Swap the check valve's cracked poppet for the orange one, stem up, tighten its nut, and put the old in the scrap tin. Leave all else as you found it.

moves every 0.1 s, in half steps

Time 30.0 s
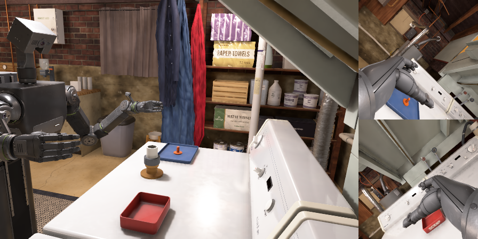C513 R438544396577503564564484425081t513490603i518589604m503590605r489590602l476588586e332596394 L472552553532493406407515467080t513510603i518411604m503411605r489410602l476412586e378607592

R498502501 L498502501
B501496499
B505484497
R498502497 B510469495
B514455493
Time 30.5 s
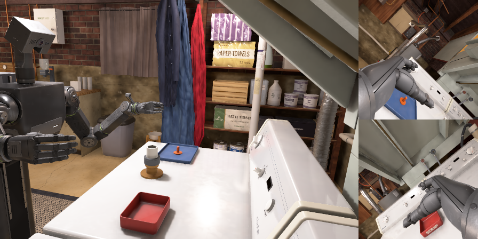C513 R438544388577504563563484424081t513490603i518589604m503590605r489590602l476588586e332596388 L474552545531492405406515468080t513510603i518411604m503411605r489410602l476412586e379607585

B517447491
B518443491
B517446491
B515453492
B511466494
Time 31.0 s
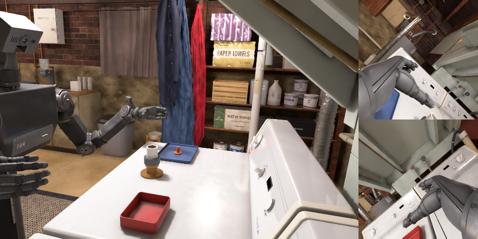C513 R439545356579503561561485422081t513490603i518589604m503590605r489590602l476588586e333596361 L480552511528493404405515471080t513510603i518411604m503411605r489410602l476412586e387607557

B506481497
hold
hold
hold
hold
